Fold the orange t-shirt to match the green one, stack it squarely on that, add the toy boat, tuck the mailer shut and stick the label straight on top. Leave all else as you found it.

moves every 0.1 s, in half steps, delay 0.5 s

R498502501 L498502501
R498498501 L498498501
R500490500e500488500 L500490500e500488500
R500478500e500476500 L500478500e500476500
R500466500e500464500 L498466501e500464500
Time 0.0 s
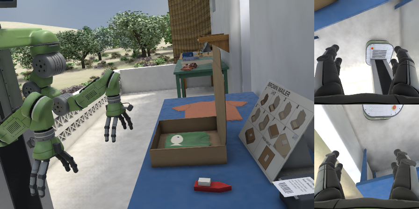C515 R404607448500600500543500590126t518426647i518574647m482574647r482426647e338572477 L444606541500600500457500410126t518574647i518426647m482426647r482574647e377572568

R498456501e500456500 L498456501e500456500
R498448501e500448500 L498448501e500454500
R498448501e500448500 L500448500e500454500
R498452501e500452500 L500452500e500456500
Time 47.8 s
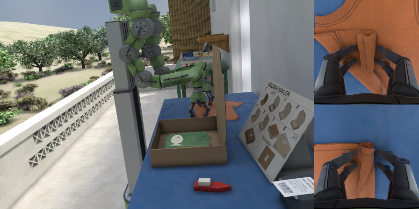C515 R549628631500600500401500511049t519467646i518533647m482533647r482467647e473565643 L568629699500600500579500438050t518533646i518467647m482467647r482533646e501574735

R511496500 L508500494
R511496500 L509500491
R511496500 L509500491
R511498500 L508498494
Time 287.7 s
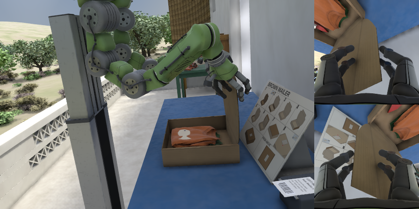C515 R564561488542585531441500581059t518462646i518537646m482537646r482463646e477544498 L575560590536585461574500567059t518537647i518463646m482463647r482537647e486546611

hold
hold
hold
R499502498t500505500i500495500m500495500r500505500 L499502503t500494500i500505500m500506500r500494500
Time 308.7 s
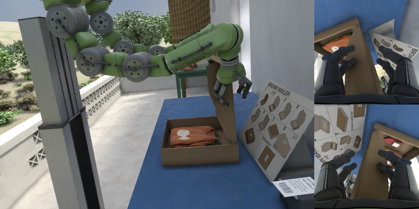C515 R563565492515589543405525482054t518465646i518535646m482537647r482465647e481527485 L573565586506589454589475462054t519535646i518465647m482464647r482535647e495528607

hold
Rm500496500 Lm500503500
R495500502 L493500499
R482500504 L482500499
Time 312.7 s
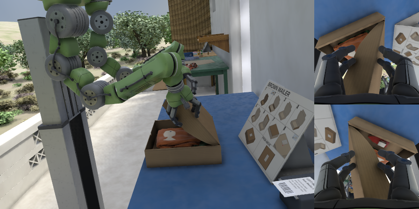C515 R519582498521588544407531482054t518465646i518535646m482537647r482464647e438550496 L529581589511588453587469463054t519535646i518465647m482464647r482536647e451551604

R498504501
hold
Rm500495499r500504499
R498508501 L497508499r500497500
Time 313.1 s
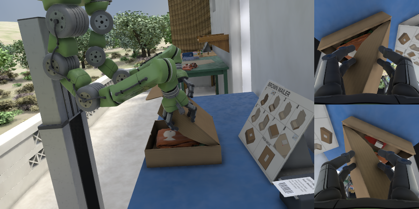C515 R515586498522587543407532482054t518465646i518535646m482537647r482465647e433551498 L524586589511588453587469463054t519535646i518465647m482464647r482536646e446553603

R496514500 L496514500501500497500m500504500
R494520501500500500500 L496518500
R494522501499500498500r500503500 L496520500r500497500
R496522502m500495499r500502500 L496522500499498498500m500505500
R496524502 L496524500
R498522501499500498500 L497522499
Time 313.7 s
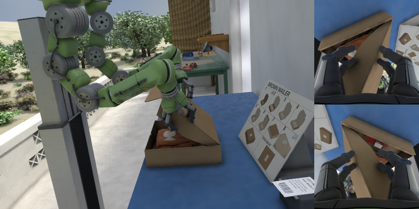C515 R514586498522587543407532482054t518465646i518535646m482536647r482465646e432552498 L524586589511588453587469463054t519535646i518465647m482464646r482535646e445554603

R498522501r500501501 L499522498m500506499
R500524500499502498500m500495500e495516502 L500522500501500497500r500499501e497502499
R500524500 L500522500m500507499
R500522500499500498500r500501500 L498522501
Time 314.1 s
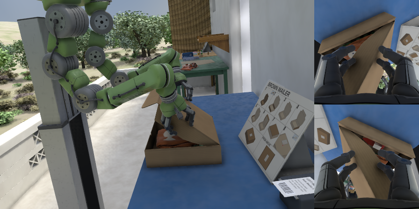C515 R513590498522587543407533482054t518465646i518535646m482536646r482466646e430553499 L523589590512588453587468462054t519535646i518465647m482464647r482534646e443555602

R500522500 L500522500499498498500
R500524500499500498500 L500524500r500499500
R503522501r500500501 L502524499r500499500
R503520501499502498500 L502520499r500501500
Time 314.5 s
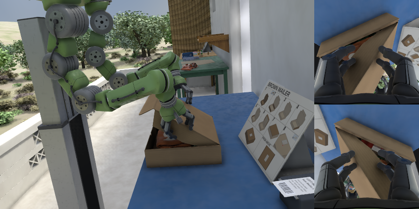C515 R513594498523587543408534482054t518465646i518535646m482535646r482466646e428555500 L523594590513587453586466462054t519535646i518465647m482464647r482534646e441556602

R503518501 L501518497499498498500
R500516500r500501500 L499516498
R500512500500500500500 L499512498r500499500
R500510500 L500510500
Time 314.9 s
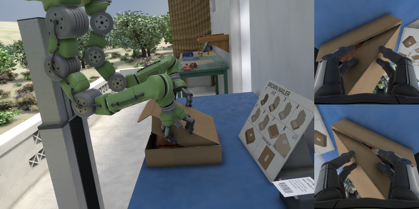C515 R512599498524587543408535481054t518465646i518535646m482535647r482466646e427558500 L522598590515587453586465463054t519535646i518465647m482465647r482534647e440558602

Re502502499 L500508500502500499500e500512500
Rr500503499
hold
hold
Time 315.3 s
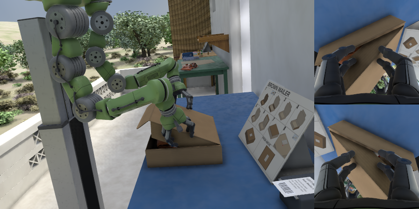C515 R513602498526587543408536482054t518465646i518535646m482535647r482464647e427562500 L523602590516587453586464463054t519535646i518465647m482465647r482536647e439559602

R500502496r500503500 L501502502r500497500
R499498492 L501502506
R497486488498502501500 L501502506
R494472487496504502500r500503500e504502498
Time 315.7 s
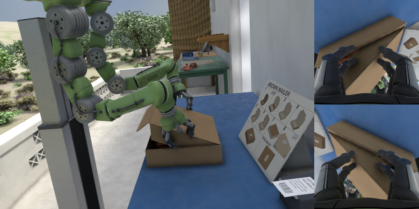C515 R513603498526587543409536482054t518465646i518535646m482535647r482464647e427563500 L522603590517587453585464463054t519535646i518465647m482465647r482536647e438560602

R492464486495506502500m500501500r500501500e504502498 Lm500504500r500496499
R488462488m500503500r500499500e504498498
R484454498495506502500r500498500e496494502 Lm500503500r500495499
R476448511491508504500m500502500e492494506
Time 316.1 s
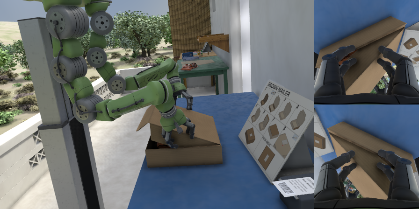C515 R512602497525587542408536481054t518465646i518535646m482534647r482465646e427563500 L523603591516587453585464463054t519535646i518465647m482466646r482537647e439560602

R471444519491510504500 Lm500502500
R472444521492510506500m500501500
R472444521492510506500 Lr500495500
R471448524491508504500
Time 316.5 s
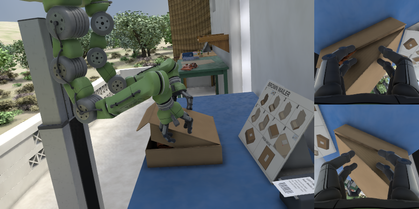C515 R511594494526588539407534484054t518465646i518535646m482533646r482467647e428563500 L523603591516587453585464463054t519535646i518465647m482466647r482536647e439560602

R465464540491510504500e465472511 Lm500501500e500502500
R458482558490512507500e449474509 Le500504500
R453490567489512505500e446478502 Lr500495499e500504500
R454490569489512505500
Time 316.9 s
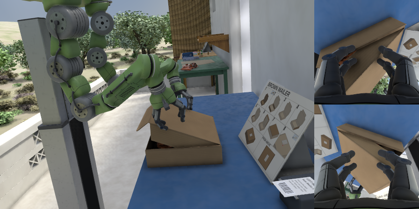C515 R505582498525592530405530489054t518465646i518535646m482534646r482465646e425562501 L523603591516587453585464463054t519535646i518465647m482466647r482536646e439560602

R456490568489512505500
R458492567489512505500 Lm500501499
R468502565491510504500 Lr500495500
R477510563492510506500
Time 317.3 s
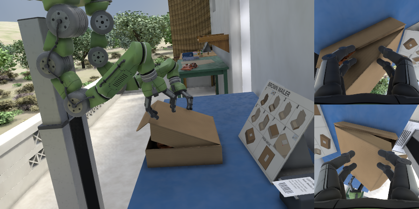C515 R497575507524595521404526494054t518465646i518535646m482535646r482465646e419556503 L523602591516587453585464463054t519535646i518465647m482466647r482535647e439561602

R484516562492510506500 Lm500501500r500495500
R484516562492510506500 L500504500
R483516560491510504500
R486520557491510504500
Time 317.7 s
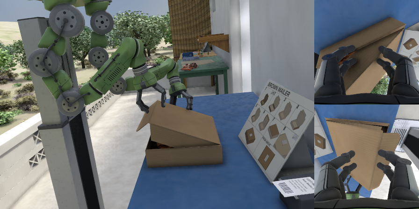C515 R488573521523597510403523501054t518465646i518535646m482535646r482465646e411554500 L523603591516587453585464463054t519535646i518465647m482465646r482535646e439561602

R491534550
R499548538500502504500
R506546519502500514500
R510534507503500523500
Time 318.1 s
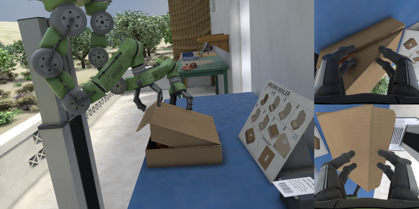C515 R485575534520598501402519507054t518465646i518535646m482535646r482465646e416553498 L523603591516587453585464463054t519535646i518465647m482465646r482535647e439561602

R506518499503500516500
Lr500496500
Lm500502500
hold
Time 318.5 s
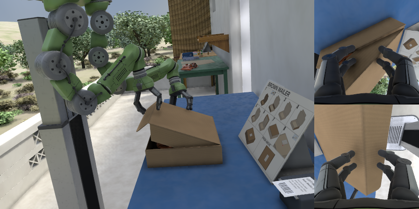C515 R483582543517598497402518510054t518465646i518535646m482535646r482465646e421555500 L523603591516587453585464463054t519535646i518465647m482465646r482535647e439561602

L498500501t500502500i500498500m500500501r500499500e500486500
L500474515499492503500t500507500i500492500m500494500r500506500e505484502
L504442533500484504500t500513500i500487500m500486500r500514500
L511442530501476506500t500514500i500485500m500484499r500518500
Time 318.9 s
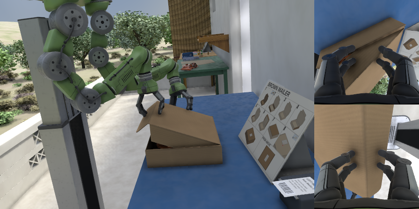C515 R485586544507600498401507511054t518465646i518535646m482535646r482465646e424555503 L523603591516587453585464463054t519535646i518465647m482464647r482534647e439561602

L519462509499470507500t500510500
L525476493497468508500
L528478490499468507500m500498500
L528478490500468509500
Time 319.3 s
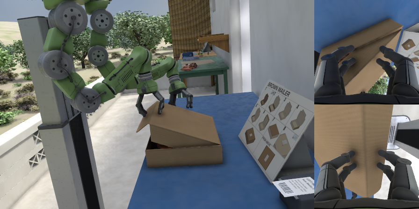C515 R484586544507600498401507511054t518465646i518535646m482535646r482465646e423554503 L523599593517587453587465466063t519540646i518461647m482462647r482536647e439559602

L527478492500466509500
L527478492499468507500
L526480490499468507500
L526488480499466507500
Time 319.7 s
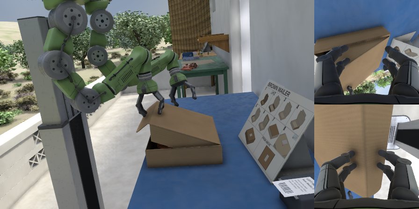C515 R484586544507600498401507511054t518465646i518535646m482535646r482465646e424555503 L527590595522588457594469486087t519552646i518449647m482448646r482551647e442557603

L527500468499466507500
L529506463499466507500
L529506463500468509500
L527506462500468509500
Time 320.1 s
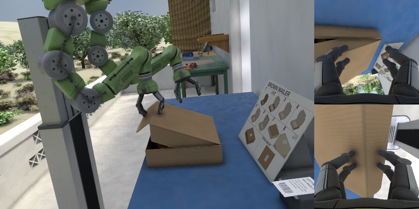C515 R484586544507600498401507511054t518465646i518535646m482535646r482465646e423555503 L534586594526589462596475509087t519552646i518448647m482448646r482552647e445555603

L529506461499466507500
L527506462499466507500
L527506462499466507500
L529506461499466507500
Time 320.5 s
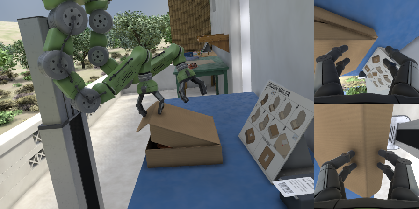C515 R484586544507600498401507511054t518465646i518535646m482535646r482465646e424555503 L540585587530590469592481533087t519552646i518448647m482448646r482552647e449555602

L529506461499466507500
L529506463499468507500
L528506464500468509500
L527514457500468509500
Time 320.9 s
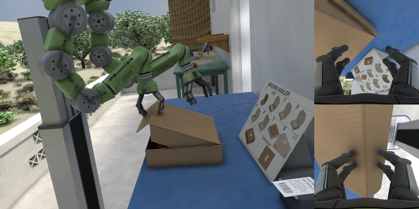C515 R484586544507600498401507511054t518465646i518535646m482535646r482465646e424555503 L546586579530592476582487555087t519552646i518448647m482448646r482552647e454553599

L524526450499468507500
L523532444499468507500
L523532444499468507500
L524532446499468507500
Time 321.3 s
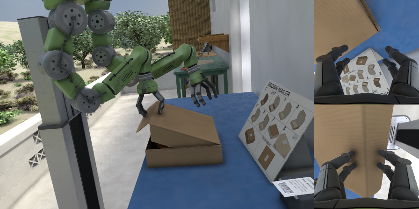C515 R484586544507600498401507511054t518465646i518535646m482535646r482465646e424555503 L553587572530594483567492574088t519552646i518448647m482448646r482552647e460551596

L522532446499468507500
L522532446498470505500
L522532446498470505500
L515536454500476504500
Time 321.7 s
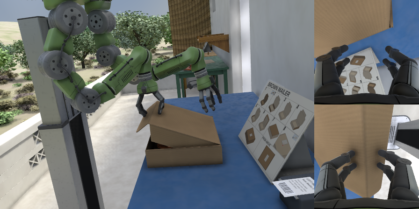C515 R484586544507600498401507511054t518465646i518535646m482535646r482465646e424555503 L558593561527596489548496588088t519552646i518448647m482448646r482552647e468548590

L505540463500482504500
L500546470499486503500
L500544471498488501500
L496550480
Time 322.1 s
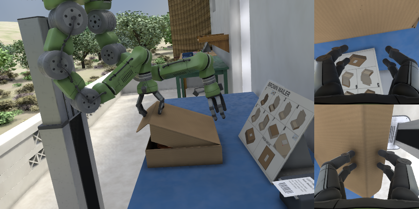C515 R485586544507600498401507511054t518465646i518535646m482535646r482465646e423555503 L563599551524597494529499596088t519552646i518448647m482448646r482552647e476544583

L490554493500498500500
L489540500
R498502501 L494516501
hold
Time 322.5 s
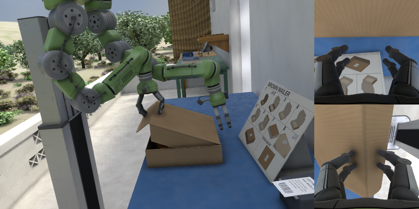C515 R485586544507600498401507511054t518465646i518535646m482535646r482465646e423555503 L565609541521598498513500599088t519552646i518448647m482448646r482552647e482540577

hold
R497506499500500491500
R496512500499500483500e478514481
R496514502497498479500
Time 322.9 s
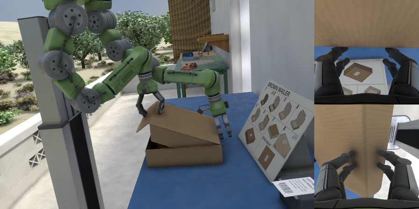C515 R485586544507600498401507511054t518465646i518535646m482535646r482465646e423555503 L564617539521598498511500599088t519552646i518448647m482448646r482552647e484539575

R498514501498500481500
R502512499499500483500
R504512500500500485500
R504512500498500486500
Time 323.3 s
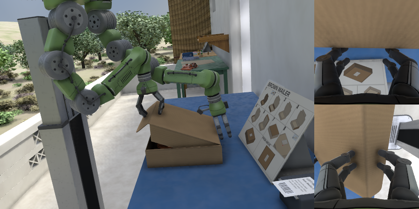C515 R485587543509600498401509511054t518465646i518535646m482535646r482465646e423556502 L563617540521598498511500599088t519552646i518448647m482448646r482552647e483540575

R504512500498500486500
R504514500498500486500
R504514500498500486500
R504514500499500487500i500498500m500498501
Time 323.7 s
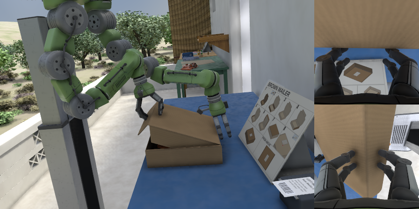C515 R485589543524597497403524510054t518465646i518535646m482536646r482465646e418558498 L563617540521598498511500599088t519552646i518448647m482448646r482552647e483540575

R504512500500500489500m500497501
R504512500500500491500i500497500
R506512499499500494500m500496500
R506512499499500494500i500496500m500495500
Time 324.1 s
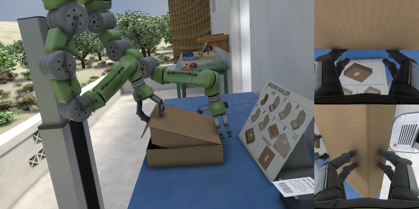C515 R486591543532595496406532510055t518465646i518536646m482536646r482465646e416560495 L563617540521598498511500599088t519552646i518448647m482448646r482552647e483540575

R506512499499500494500
R506512499i500495500m500495500 Li500499500
R506510499498500496500m500494499
hold
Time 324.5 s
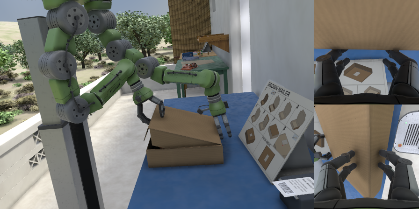C515 R487593543539592496409540510056t518465646i518537647m482537647r482465646e414560492 L563617540521598498511500599088t519552646i518448647m482448646r482552647e483540575

R504506498i500495500
hold
Ri500495500m500494500
hold
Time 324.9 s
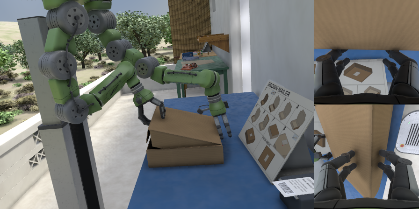C515 R488595543542591496410542509055t518465646i518536647m482537647r482465646e413560491 L564617540521598498511500599088t519552646i518448647m482448646r482552647e483539575

R504502498
R506502499 Lt500501500
R508502499
R508504499
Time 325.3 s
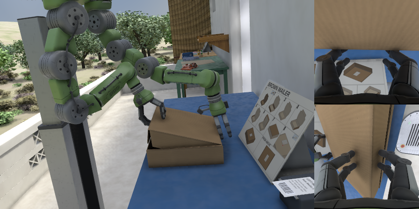C515 R488595543542590495410543509054t518465646i518536647m482536646r482465646e413560491 L564617540521598498511500599088t518552646i518448647m482448646r482552647e484539575

R506506499i500495500
R504510500
R502514499
R500516500
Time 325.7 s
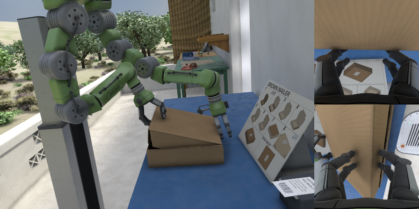C515 R489596543542591495410543509054t518465646i518535647m482535647r482465646e413560491 L564617540521598498511500599088t518552646i518448647m482448646r482552647e484539575

R500518500
R500520500i500495500m500494499
R500518500
R500518500
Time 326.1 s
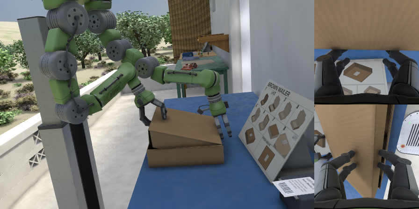C515 R489597543542591495410542509054t518465646i518535647m482536647r482465646e413560492 L564617540521598498510500599088t518552647i518448647m482448646r482552647e484539575

R502516499 Lt500501501
R502514499
R502510499
hold
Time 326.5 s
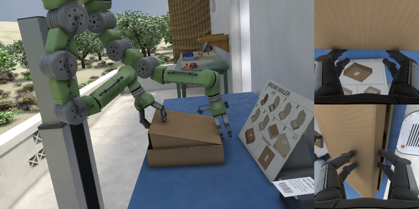C515 R489600543542591495410542509054t518465646i518535647m482535647r482465646e412561491 L564617540521598498510500599088t518552647i518448647m482448646r482552647e484539575

Lt500500499
Rt501500501
Rt500500501i500510500m500510500 Li500498500
Rt500500499i500516500m500516500
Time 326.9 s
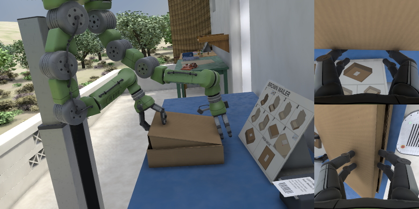C515 R488602543542590495410543509053t518465646i518535647m482535646r482465646e412561490 L564617540521598498510500599088t518553647i518448647m482448646r482552647e484539575

Rt500500499i500516500m500516500 Lt501500500
Ri500516499m500516499 Li500499499
Ri500509499m500509499
Ri500502500m500502500
Ri500497500m500497500
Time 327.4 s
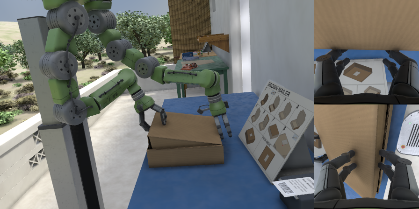C515 R489603543543590495410543509059t518465647i518540647m482540647r482465646e412561490 L564617540521598498510500599088t518552647i518448647m482448646r482552647e484539575

hold
hold
Lt499500500i500500501
Ri500499500
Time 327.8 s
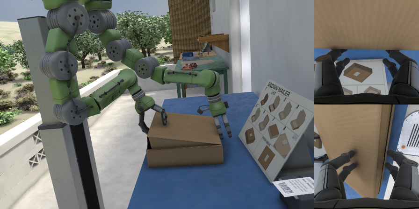C515 R489603543543590495410543509075t518465646i518556646m482556646r482465646e412561490 L564617540521598498511500599088t519552647i518447646m482448646r482552647e483540575

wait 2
R496508502
R496512502
R496516500
R494520501 Li500501499
R494524501500500500500
R494524501
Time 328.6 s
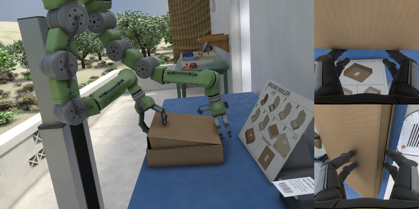C515 R489603543543590495410543509072t518465646i518553646m482553646r482465646e412561490 L563617540521598498511500599089t518552647i518447647m482448646r482552647e483540575

R494524501
R496522500r500502500
R496520500r500502500
R496520500
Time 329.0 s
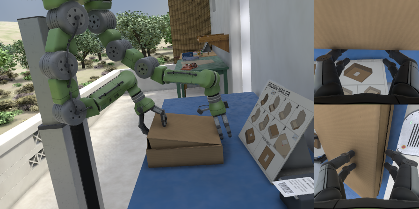C515 R488605543543590495410543509072t518465646i518553646m482553646r482464646e411561489 L563617540521598498511500599088t518552647i518448647m482448646r482552647e483540575

R496518500 Li500500501
R497516499
R498514501 Li500500501
R498512501
